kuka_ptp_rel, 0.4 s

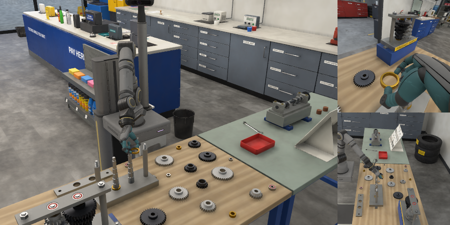R joints 47 5 16 126 37 -1 11, 473 -220 1028, 53 21 -82, 37 -93 0, 19, tips 14 17 91, 14 61 92, 5 37 57. Torso joints 575. Base. Camera 1498 -783 1733, -74 53 -41, 58 81 0

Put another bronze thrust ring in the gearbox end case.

PTP_REL {A1 0.26, A2 0.36, A3 0.29, A4 -0.13, A5 -0.11, A6 -0.19, A7 -0.01}
GRIP(15.6)
SET_base({forward -42.9, left 0.0, turn_left 0.04})
